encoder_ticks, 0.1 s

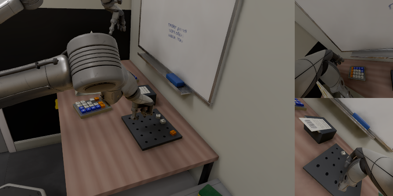R joints 106 62 -125 114 52 -44 97, 684 -236 826, -5 -3 -100, 100 -5 -5, 13, tips 16 30 122, 18 72 124, 6 47 80, -10 44 71. L joints 116 41 -96 47 -91 81 -122, 799 161 1114, 0 0 -100, -87 -49 0, 104, tips 9 10 133, 25 -112 135, 6 -113 135, -11 -113 131. Torso joints 568. Base. Camera 214 -817 1379, 56 65 -51, 79 -61 8
3256,2748,624,3345,2644,1547,3156,13,16,30,122,18,72,124,6,47,80,-10,44,71,3366,2514,958,2583,1011,2974,655,104,9,10,133,25,-112,135,6,-113,135,-11,-113,131,568,0,0,2048

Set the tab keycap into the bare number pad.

3213,2774,643,3256,2667,1600,3051,13,16,30,122,17,72,124,6,47,80,-10,43,71,3365,2514,958,2583,1011,2974,655,104,9,10,133,25,-112,135,6,-113,135,-11,-113,131,569,0,0,2048
